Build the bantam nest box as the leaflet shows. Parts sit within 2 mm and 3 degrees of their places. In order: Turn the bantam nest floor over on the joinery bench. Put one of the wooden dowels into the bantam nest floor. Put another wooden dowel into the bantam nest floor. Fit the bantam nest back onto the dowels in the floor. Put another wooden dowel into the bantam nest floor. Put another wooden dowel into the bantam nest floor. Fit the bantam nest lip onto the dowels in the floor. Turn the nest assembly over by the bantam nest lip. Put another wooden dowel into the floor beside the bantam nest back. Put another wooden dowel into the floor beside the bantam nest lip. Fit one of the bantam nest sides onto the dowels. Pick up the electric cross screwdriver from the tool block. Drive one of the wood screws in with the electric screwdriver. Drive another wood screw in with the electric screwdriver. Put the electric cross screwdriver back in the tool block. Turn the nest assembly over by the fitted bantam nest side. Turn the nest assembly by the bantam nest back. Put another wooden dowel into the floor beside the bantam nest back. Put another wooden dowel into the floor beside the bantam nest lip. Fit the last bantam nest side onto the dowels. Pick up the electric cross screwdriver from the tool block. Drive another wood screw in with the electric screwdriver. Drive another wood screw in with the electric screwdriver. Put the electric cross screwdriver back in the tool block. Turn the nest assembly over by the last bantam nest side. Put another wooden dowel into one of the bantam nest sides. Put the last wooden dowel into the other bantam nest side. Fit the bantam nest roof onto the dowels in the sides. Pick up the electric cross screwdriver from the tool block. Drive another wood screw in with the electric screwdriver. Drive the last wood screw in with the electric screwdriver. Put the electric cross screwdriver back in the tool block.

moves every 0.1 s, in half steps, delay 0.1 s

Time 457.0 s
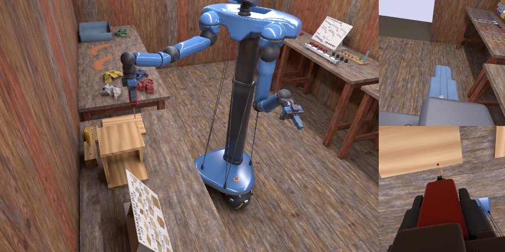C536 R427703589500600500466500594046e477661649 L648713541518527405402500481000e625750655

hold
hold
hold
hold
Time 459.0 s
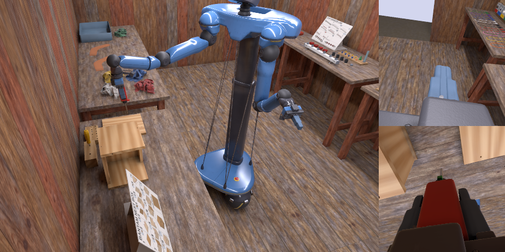C536 R400723633510599506475497597046e461680672 L648713541518527405402500481000e625750655

R452538609501504499500
R455536612500506500500
R456534613499506501500
R459534613499506501500
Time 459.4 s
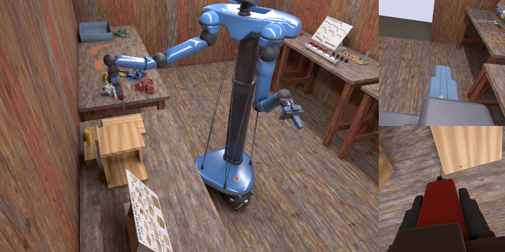C536 R389732658511599505479498598046e456687686 L648713541518527405402500481000e625750655

R459534613497506503500
R462534613497506506500
R466534611499506507500
R470530601497506509500
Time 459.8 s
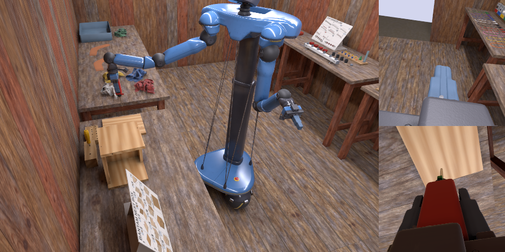C536 R380741683507600502483499599046e453693700 L648713541518527405402500481000e625750655

R476524590497504509500
R482518571499504507500
R486514556500504506500
R490510543499502504500
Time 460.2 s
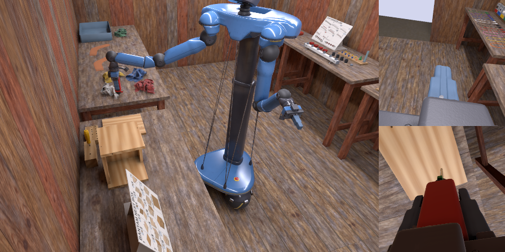C536 R376746700502600501487500599046e453697709 L648713541518527405402500481000e625750655

R494506533499502504500
R496502518
hold
hold
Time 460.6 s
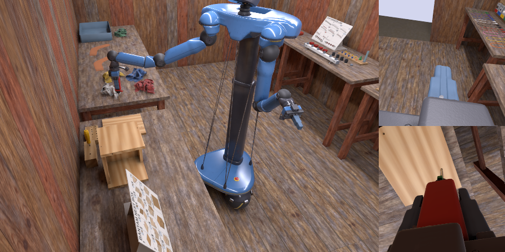C536 R374747705500600500487500599046e454698712 L648713541518527405402500481000e625750655

hold
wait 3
R501496499
hold
hold
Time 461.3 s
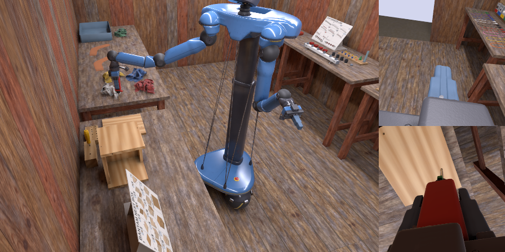C536 R374747704500600500487500599046e453698712 L648713541518527405402500481000e625750655

hold
B501499501
B505497503
R500498500 B511493507
B517490511
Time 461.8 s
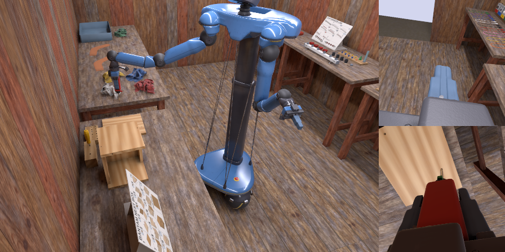C536 R374747703500600500487500599046e453698711 L649713541519527405402500481000e624750655

B522487514
B526484516
B530482519
B533480521
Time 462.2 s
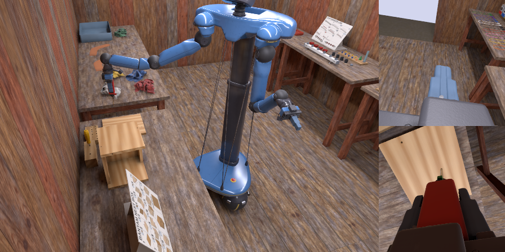C536 R362747687500600500482500598046e439698697 L644713539523527407403500476000e613750651

B535479522
B535479523
B535480523
B535480522
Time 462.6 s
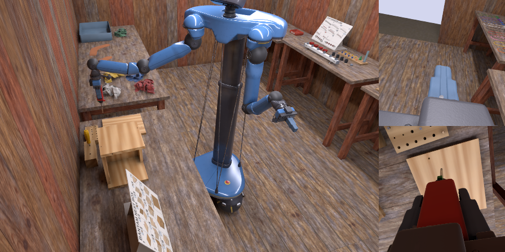C536 R348747663500600500475500597046e423698678 L639713535530527408405500469000e601750645

B533480521
B530482520
B527484518
B523486514
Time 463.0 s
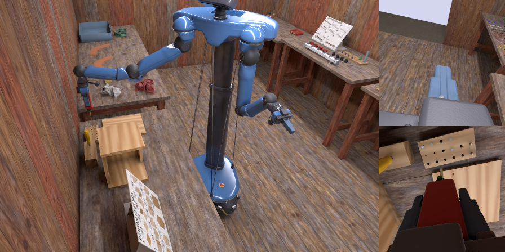C536 R336748640500600500469500595046e411698661 L635713531536527411407500463000e590750638

B517489511
B512493508
B507496505
hold
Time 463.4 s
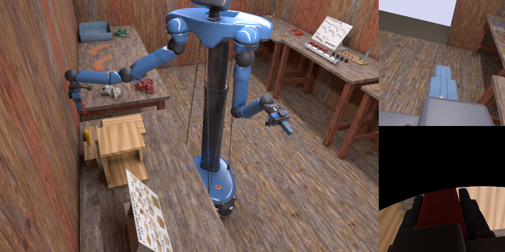C536 R330748629501600500466500594046e406698653 L633713529539527412408500460000e585750635

hold
hold
hold
hold
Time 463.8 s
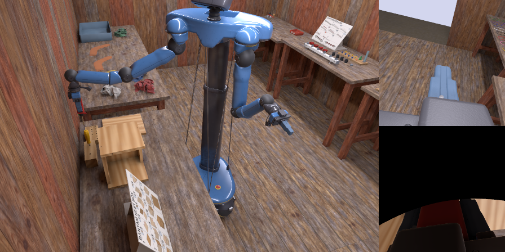C536 R331747629500600500466500594046e406698653 L633713529539527412408500460000e585750636

hold
R500500500 L500504500
R501510502e500514500 L503514501e500514500
R503526501e500532500 L503530501e501532497
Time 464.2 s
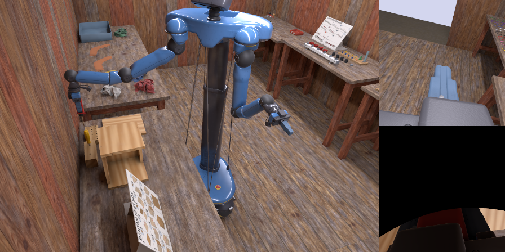C536 R330748629500600500466500594046e406699653 L633714529539527412408500460000e585751636

R503540501e500542500 L503542501e500542500
R500548500e500542500 L500550500e496542508
R500546500e500542500 L500548500e497540507
R500538500e500540500 L500542500e498540501
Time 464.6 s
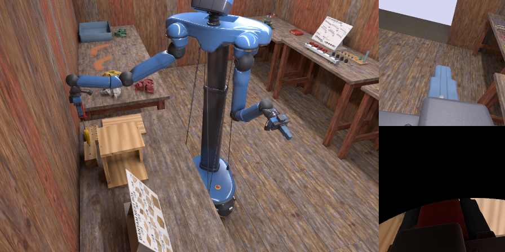C536 R330758629501600500466500594046e406709653 L633724529539527412408500460000e585761637

R500534500e500538500 L501538502e500540500
R501532502e500538500 L503538501e500540500
R501528502e500538500 L503534501e502540496
R500518500e499532498 L501520502e505534489
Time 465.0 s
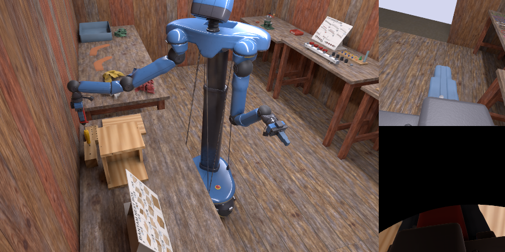C536 R330767629500600500466500594046e406717653 L633733529539527412408500460000e585769637

hold
hold
L503500501
hold
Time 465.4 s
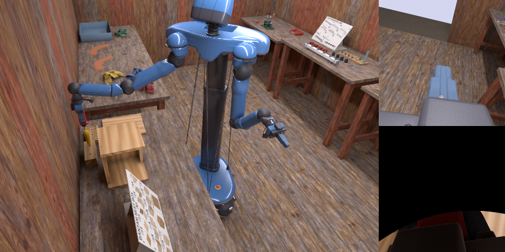C536 R330769629500600500466500594046e406719653 L633734529539527412408500460000e585772635

R503496501
R501498502
R502500506501500497500
R501498509501502497500
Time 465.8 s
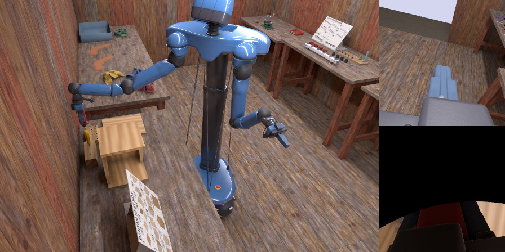C536 R330769629501600500466500594046e405719654 L633735529539527412408500460000e585772635

hold
hold
hold
R502512499
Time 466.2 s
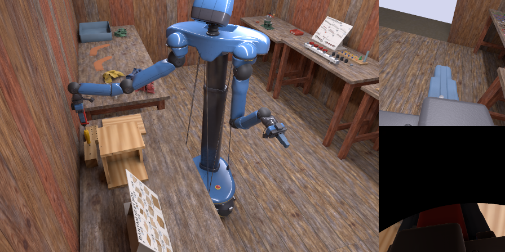C536 R330769630502600500467500594046e405719654 L633735529539527412408500460000e585772636

R501524497500498500500
R502524499
R500516500
R501510502
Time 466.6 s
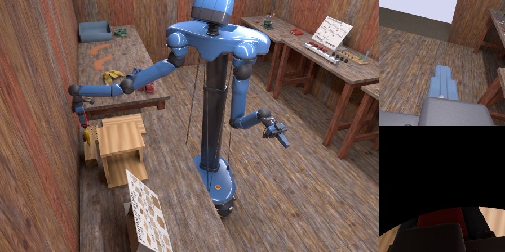C536 R330774630502600501466500594046e406719654 L633735529539527412408500460000e585772636

R501506502
R500514500
R500520500
R503516501
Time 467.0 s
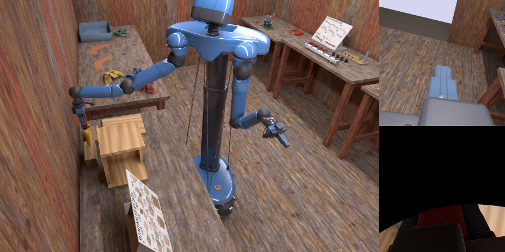C536 R330776630501600500466500594046e405718654 L633735529539527412408500460000e585772636

hold
hold
hold
hold
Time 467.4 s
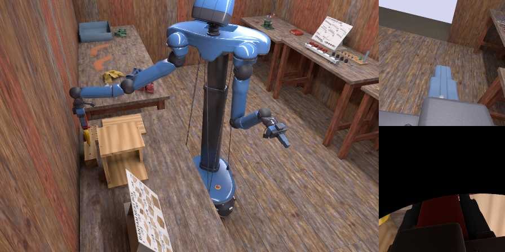C536 R330777630501600500466500594046e406719654 L634735529539527412408500460000e585772636

hold
hold
R500508500
R500496500
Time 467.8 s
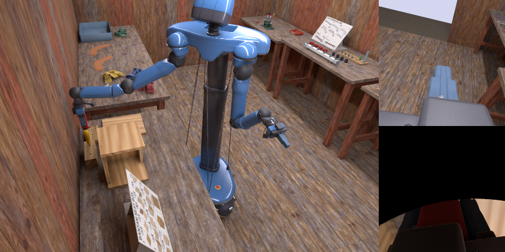C536 R330777630501600500466500594046e406719654 L634735529539527412408500460000e585772636

R500480500
R500462500
R501452502
R503452501
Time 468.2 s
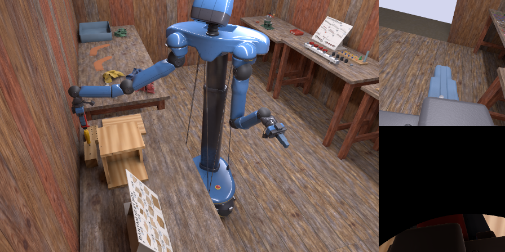C536 R330772630502600500466500594046e405719654 L633734529539527412408500460000e585772635

R503454501
R500458500
R500464500
R500478500
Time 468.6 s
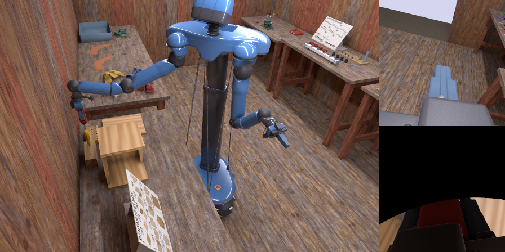C536 R330763630502600500466500594046e405717654 L633735529539527412408500460000e585772636

hold
hold
hold
hold
hold
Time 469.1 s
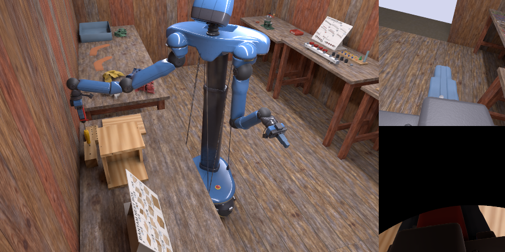C536 R330762630502600500466500594046e405717653 L633735529539527412408500460000e585772636

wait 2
R501494502 L500496500
R501484502e502488499 L500486500e500486500
R500468500e502472499 L503472501e499468503
R502454499e500460500 L503458501e500458500
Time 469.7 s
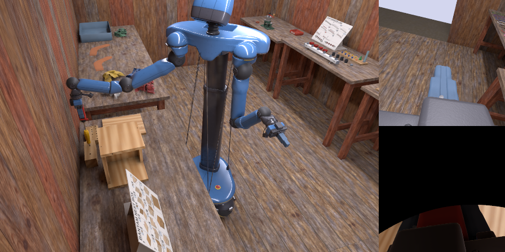C536 R330759630501600501466500594046e405716654 L633732529539527412408500460000e585771635

R503444501e500456500 L501450502e503458493
R501446502e500458500 L501450502e503460493
R500454500e500460500 L503458501e501460497
R500460500e500462500 L502462499e498460501
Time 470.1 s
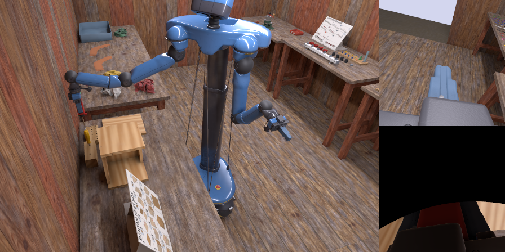C536 R330747630501600500466500594046e404704653 L633720529539527412408500460000e586759634

R500458500e500462500 L500460500e500460500
R501460502e500464500 L501462502e499462503
R501460502e502464499 L501464502e499462503
R503460501e500464500 L503464501e498462501
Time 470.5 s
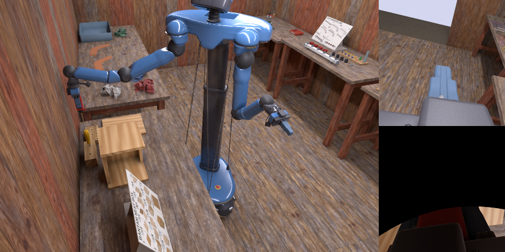C536 R330739630501600500466500594046e404696653 L633712529539527412408500460000e586751634

R502462499e502464499 L503466501e498462504
R502472499e503466501 L502474499e495462511
Le495478511
hold
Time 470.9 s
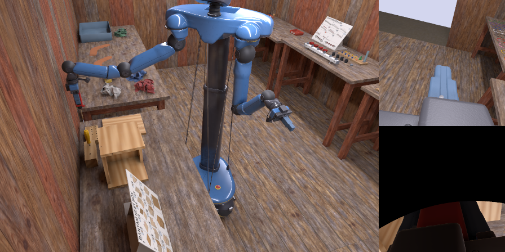C536 R330734630501600500466500594046e405689653 L633707529539527412408500460000e585743636

L501500502
hold
hold
R508484480503500501500
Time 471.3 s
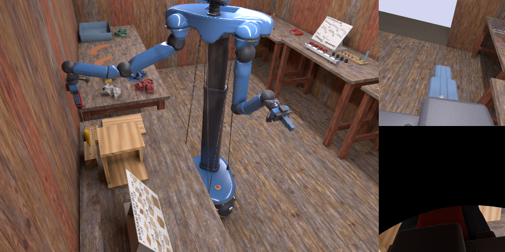C536 R330734630502600500466500594046e405689653 L633707529539527412408500460000e585744636

R518472459504500499500
R526464439507500500500
R533462427507500500500
R537458412507500500500
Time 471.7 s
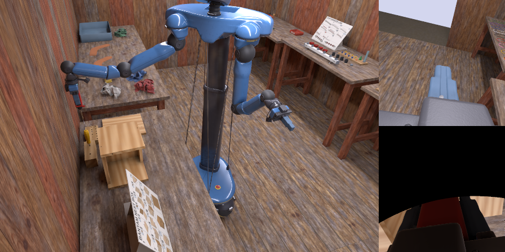C536 R335728617502600505466496594046e406686645 L633707529539527412408500460000e585744636

R543456403506500501500
R549456397
R552456395
R557458394
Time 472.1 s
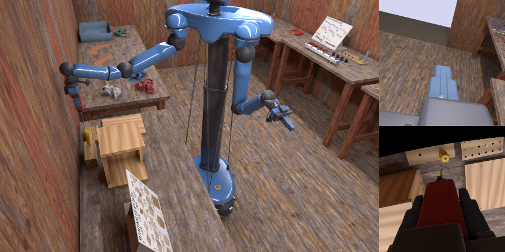C536 R346719595501600508466493594046e411679632 L633707529539527412408500460000e585744636

R561460397498500501500
R563460397497500502500
R566460400495500503500
R571460404494500502500
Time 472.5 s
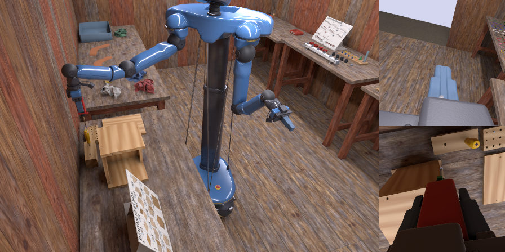C536 R360711571500600506466494594046e418672620 L633707529539527412408500460000e585744636

R574460409493500500500
R572466420
R568474433496500501500
R561482444496500498500
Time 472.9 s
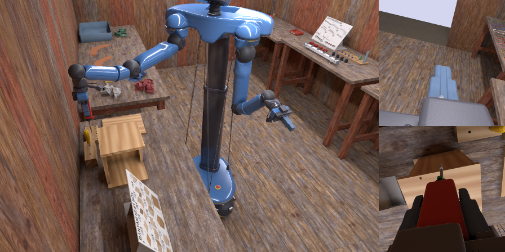C536 R375704553499600502467498594046e426667611 L633707529539527412408500460000e585744636

R552490455
R538496467499500498500
R529502478499500498500
R515500490
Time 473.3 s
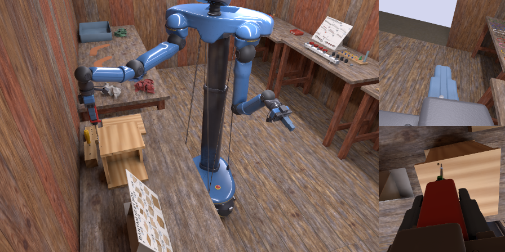C536 R385703545501600501467499594046e430665606 L633707529539527412408500460000e585744636

hold
hold
hold
hold
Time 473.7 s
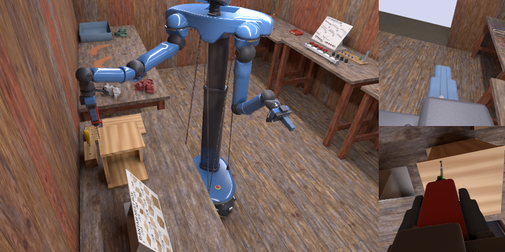C536 R385704545501600501467499594046e431665606 L633707529539527412408500460000e585744636

R501496502
R501494502
hold
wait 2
R498502501499500498500
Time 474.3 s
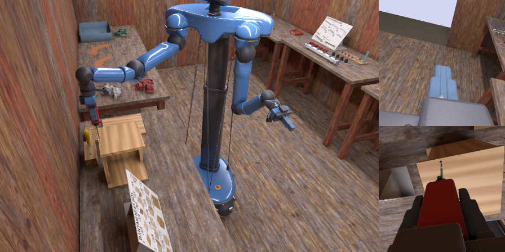C536 R385703545501600501466499594046e431665606 L633707529539527412408500460000e585744636

R496508501
R497510502
R500508500
R501508502
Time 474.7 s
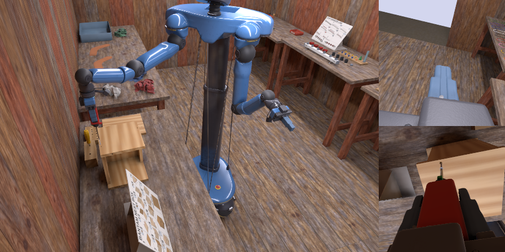C536 R384706545502600501466500594046e430666607 L633707529539527412408500460000e585744636

R501506502
R501506502
R503504501
R501504502
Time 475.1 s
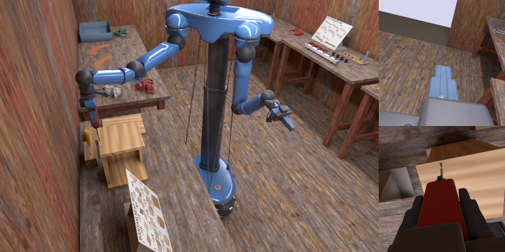C536 R385708545502600501466500594046e430667607 L633707529539527412408500460000e585744636

R500504500
R500506500
R501504502
R501502502
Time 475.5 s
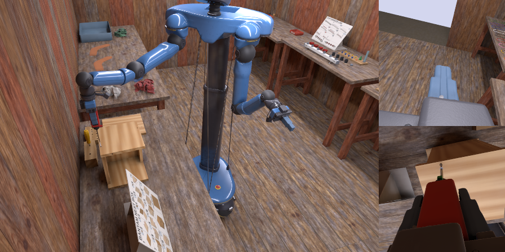C536 R384710545502600501466500594046e430668607 L633707529539527412408500460000e585744636

hold
hold
hold
R501498502
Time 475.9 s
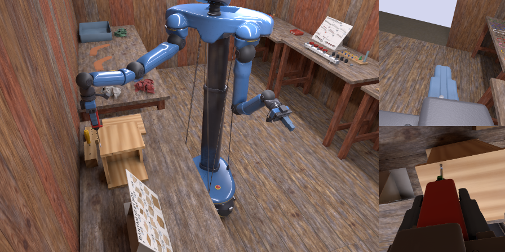C536 R384710545502600501466500594046e430668607 L633707529539527412408500460000e585744636

R501504502
R503510501
R503512501
R501510502
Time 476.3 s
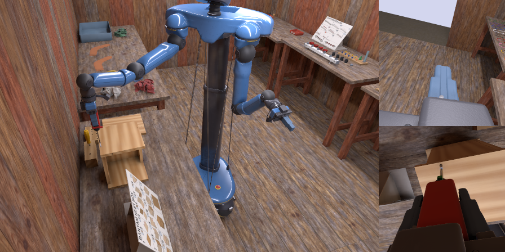C536 R385713545502600501466500594046e431670607 L633707529539527412408500460000e585744636

R501510502
R501512502
R501516502
R500522500
